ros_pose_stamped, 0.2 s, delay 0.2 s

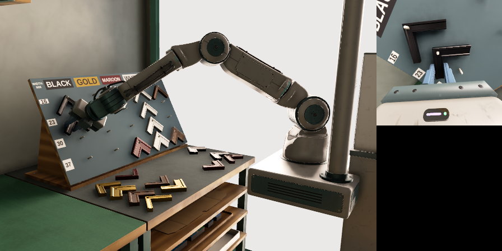R 732 435 196, 88 3 -47, -31 -72 -63, 22. Camera -277 1203 449, 55 -81 -20, -82 -57 1
pose: {position: {x: 0.7319, y: 0.4354, z: 0.1963}, orientation: {x: -0.797, y: 0.314, z: -0.473, w: 0.207}}
gripper: {position: 0.0219}

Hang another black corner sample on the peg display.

pose: {position: {x: 0.7320, y: 0.4356, z: 0.1960}, orientation: {x: -0.797, y: 0.314, z: -0.473, w: 0.206}}
gripper: {position: 0.0389}
